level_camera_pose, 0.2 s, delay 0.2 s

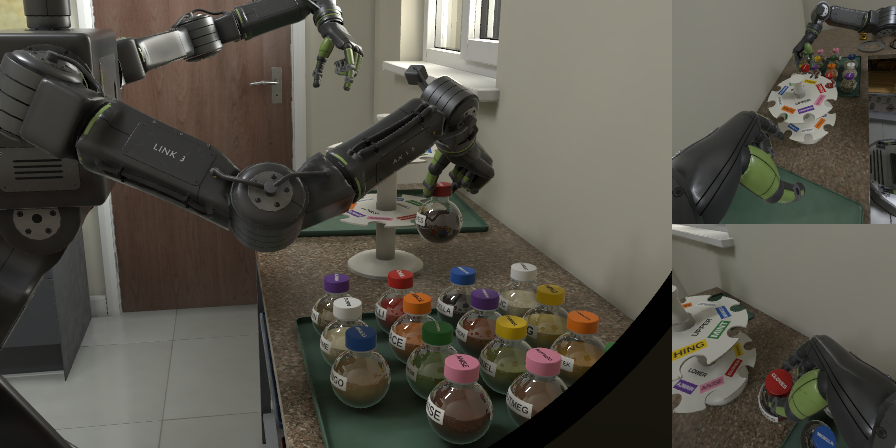R 176 278 1121, -31 83 47, 85 1 53, 22, tips 15 19 124, 15 67 125, 6 45 63, -10 42 56, -22 41 51. L -8 150 1540, -22 94 -26, -76 0 66, 48, tips 15 -4 124, 15 -89 126, 7 -43 74, -10 -40 66, -22 -39 59. Base. Camera 489, 0 29 96, 100 0 0
R544570530469583547585501553022t500500500i500500500m500500500r500500500l500500500 L498537635478594474424500566048t500500500i500500500m500500500r500500500l500500500 B500500500

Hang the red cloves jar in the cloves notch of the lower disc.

R546581547470583548584500554007t502521495i503479494 L498537635478594474424500566047t500501500i500499500m500500499l501500499
